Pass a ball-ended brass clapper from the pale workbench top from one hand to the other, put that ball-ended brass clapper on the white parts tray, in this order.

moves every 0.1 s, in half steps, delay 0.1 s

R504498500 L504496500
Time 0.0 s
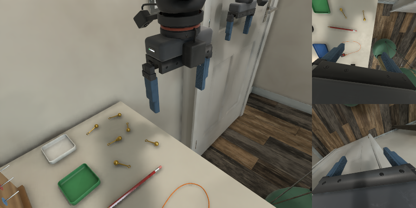C538 R582567448500600500418500442110e692531506 L508556326500600500582500558110e560486211

R497500488498504500500 L498500504504496498500
R490504471494510502460 L487506511508492496500
R475510449490518505460 L473514520514486491500
R462516436484526507460 L464520530519482487460
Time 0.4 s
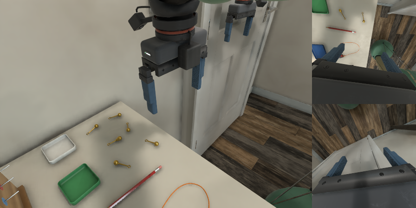C538 R580568443499600497415497447108e690532505 L506557328503600504579495561110e558488211

R454518431482530507460 L456522535521478485460
R448518437482530507460 L456522537521476485460
R441518443480530507477e449528485 L456520539523476485460
R437516452480530507500 L456520537523476487460
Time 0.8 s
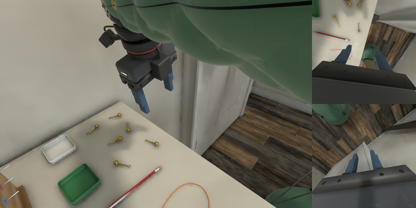C538 R568573429493599485406488468034e680537503 L496563336512597521566476571070e550496213

R433514454483532509500 L454520537525476486460
R429516458483532509500 L454522537525476484460
R428516460482530507500 L454522537523476485460
R428514462482530507500 L454520537523476485500e459546516
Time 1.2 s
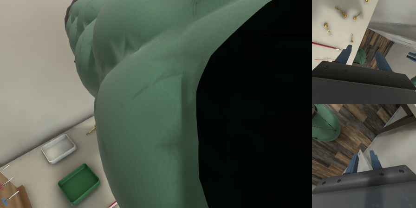C538 R553577420483595475402481493034e670543499 L485568344518590541549456575070e542506214

R428514464481532509500 L452518537523476485464
R428514464481532509500 L452518537523476487500
R428516464483530509500 L454520537523476487500
R426514464483530509500 L452518535523476485500
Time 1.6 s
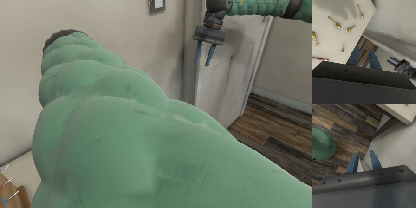C538 R536581412472590467405477519034e660549495 L474573352519579558529438573028e536515216

R426514464483532509500 L450518535523476485500
R428514466483532509500 L452518535523476485500
R426514464483532509500 L452518535523476485500
R426514464483532509500 L452518535523476487500
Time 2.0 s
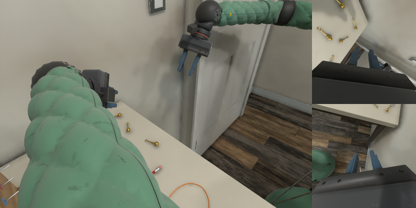C538 R519585404459583463413476544034e651555489 L462579360516565574507424565028e530525218

R426516466482532507500 L458514531519478489500
R428514466482530507500 L469508522515484491500
R428514464483532509500 L485504511510492495500
R428516466483532509500
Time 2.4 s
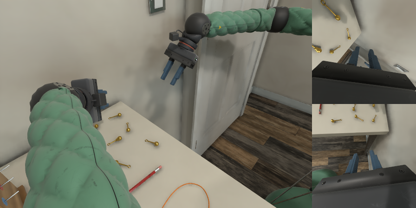C538 R502589396447576464427480566034e641561481 L454582366511554584492416554028e526532221

R430516466483532509500 L502494500500498500500
R430516464483532509500e445526445
R430520464483532509500e447528443
R430522464483532509500
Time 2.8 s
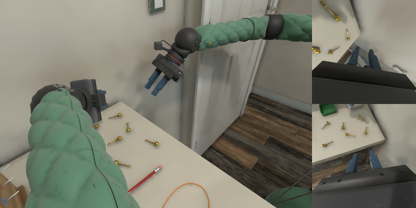C538 R486593388435569468446487583034e632566472 L453582366510553584492416554028e525533221

R430522462483532509500
R434522464484530507500 L504496500
R444520469486528507500
R463512478490520507500
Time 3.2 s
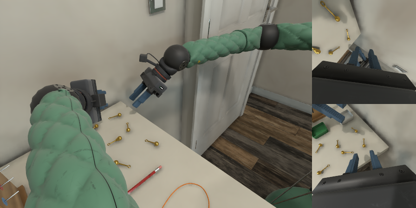C538 R471599380425562475466497594034e622573460 L453582366510553584492416554028e525533221

R479506487494512504500
hold
hold
hold
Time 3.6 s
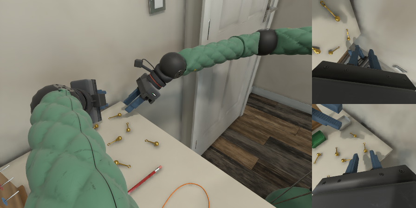C538 R466601378422559479474500597034e618576454 L453582366510553584492416554028e525532221

hold
hold
R504494500 L504494500
L506492500
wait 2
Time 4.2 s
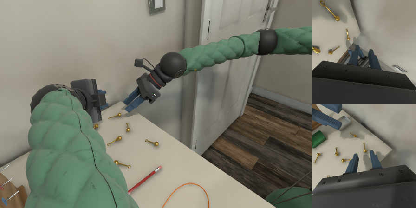C538 R466600378422559479474500597034e618576454 L454582366510553584492416554028e526532221

hold
R492506496
R482516495
R473524492
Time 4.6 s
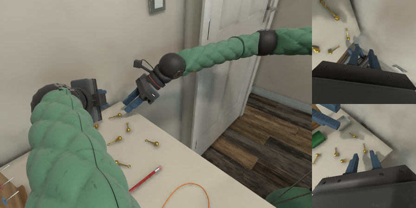C538 R465602378422559479474500596034e618577454 L454582366510553584492416554028e526532221

R469524492
R474518494
R484512495
R496504496
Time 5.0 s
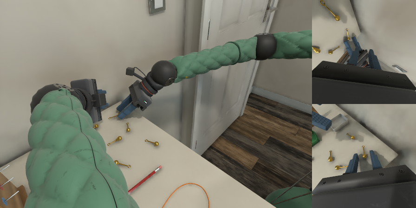C538 R458607376422559479474500596034e614579447 L454582366510553584492416554028e526532221

hold
hold
R502496500500500500466 L502496500
hold
hold
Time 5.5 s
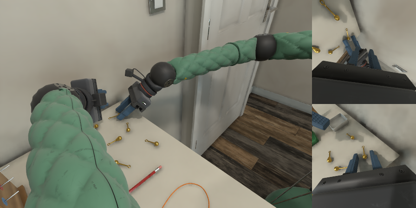C538 R458608376422559479474500596034e613579446 L454582366510553584492416554028e526532221

hold
hold
hold
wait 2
R504472498496504500500
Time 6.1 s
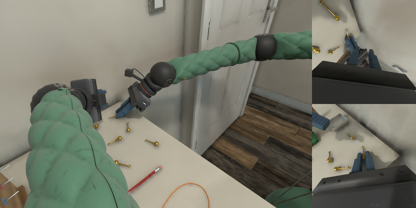C538 R458608376422559479474500596011e613579446 L454582366510553584492416554028e526532221

R504450498490506501500
R506444496482512499500
R508448496474518500500
R508456494470522498500
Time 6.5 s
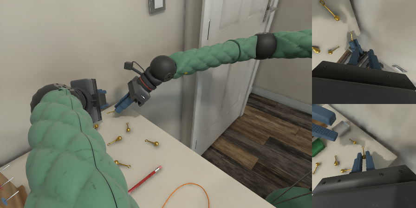C538 R458600376421558478479507597011e613578447 L454582366510553584492416554028e526532221

R508462494468520498500
R508464492468520500500e495520484
R508466494470522500500
R508464492470520498500
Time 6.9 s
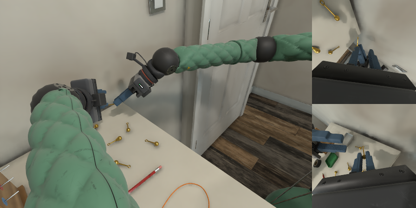C538 R459592375419554478494531595011e614582446 L454582366510553584492416554028e526532221

R508468492472518498500
R508472496476516499500
R506480498484512499500
R504488498492506500500
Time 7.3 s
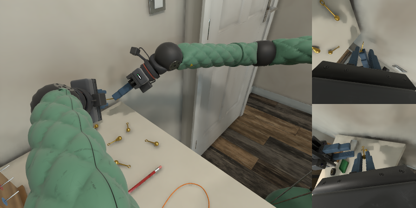C538 R460586373416551478508550586011e614586445 L454582366510553584492416554028e526532221

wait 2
R504496498500500500500
hold
L504500504
R502496500 L505506514
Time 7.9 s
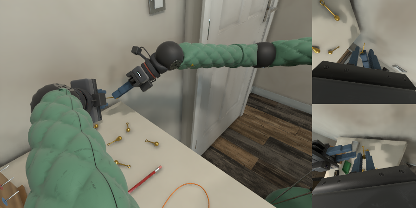C538 R460585373416550479510553584011e614587444 L454582366510553584492416554028e526532221

L505512524
L506516530
R504496500 L506514528
L505510522
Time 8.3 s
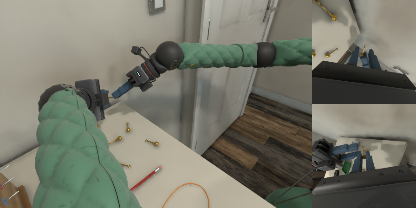C538 R460585373416550479510553584011e614587444 L454585371510553584492416554028e523535223

L505504514
hold
hold
L502496500500500500472
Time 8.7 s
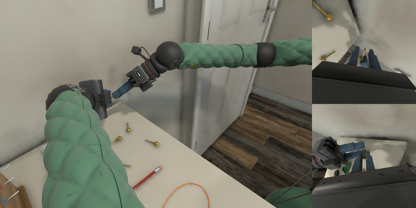C538 R460585373416550479510553584011e614587444 L454587374510553584492416554028e521538225

hold
hold
hold
L504496500
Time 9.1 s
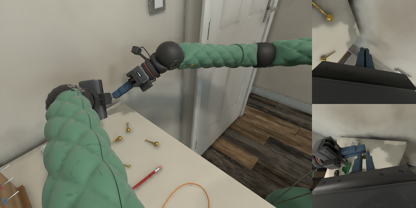C538 R460585373416550479510553584011e614587444 L454587374510553584492416554002e521538225

hold
hold
hold
R502496498500500500515
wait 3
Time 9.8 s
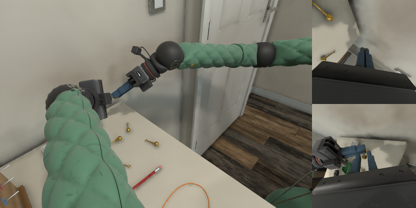C538 R460585373416550479510553584027e614587444 L454587374510553584491416554002e521538225

hold
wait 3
R520490503
R538480506 L502496498
R557470511 L496496492494504504500
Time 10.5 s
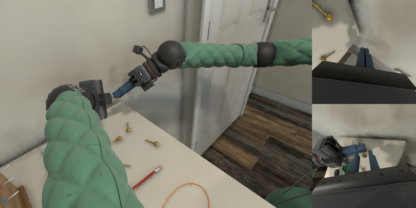C538 R463584373416550479510553584026e615587445 L454587374510553584491416554002e521538225

R571462510500500500540 L485498483486508507500
R579458513500500500540 L472504474479510509500
R577460511500500500540 L464508466473512512500
R559468509500500500540e520494529 L460506460469514514500
